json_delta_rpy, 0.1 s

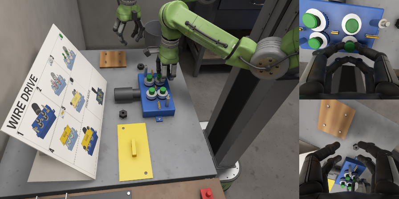R 453 -144 141, 0 0 -100, -91 -41 0, 38, tips 19 -27 146, 18 27 146, -18 28 147, -18 -27 147. L 326 31 75, 1 0 -100, 8 -100 0, 13, tips 19 15 146, 18 -14 145, -18 -5 142, -18 4 142. Base. Camera 498 650 635, -13 -66 -74, -99 13 6

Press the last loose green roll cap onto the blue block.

{"right": {"grip": 0.31}, "left": {"grip": 0.00, "thumb": {"thumb_x": 0.8, "thumb_y": 6.5, "thumb_z": 5.1}, "index": {"index_x": 0.5, "index_y": -9.3, "index_z": 8.6}, "middle": {"middle_x": 0.0, "middle_y": -7.2, "middle_z": 6.5}, "ring": {"ring_x": 0.0, "ring_y": 7.1, "ring_z": 6.8}}}
